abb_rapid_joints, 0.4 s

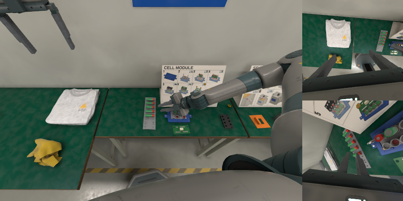R joints 87 55 -133 123 -1 -21 7, 528 -174 903, 43 58 -69, -67 -31 -68, 24. L joints 120 38 -102 86 112 -98 47, 637 258 1300, 0 0 -100, 0 -100 0, 128. Torso joints 816. Base. Camera 129 -17 1533, 59 -13 -79, -22 -98 0
T_ROB_R: MoveAbsJ [86.7,55.0,-132.9,123.0,-0.9,-21.2,7.2], vmax, fine, tool0;
T_ROB_R: g_MoveTo 24.4;
T_ROB_L: MoveAbsJ [119.6,38.3,-102.2,86.1,112.4,-98.2,47.0], vmax, fine, tool0;
T_ROB_L: g_MoveTo 128.0;
Set_torso [815.8];
Set_base [0.0,0.0,0.0];

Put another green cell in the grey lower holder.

T_ROB_R: MoveAbsJ [84.5,43.7,-129.5,117.5,26.3,-24.4,26.8], vmax, fine, tool0;
T_ROB_L: MoveAbsJ [119.6,38.3,-102.1,86.1,112.4,-98.1,47.0], vmax, fine, tool0;
Set_base [0.0,0.1,0.0];
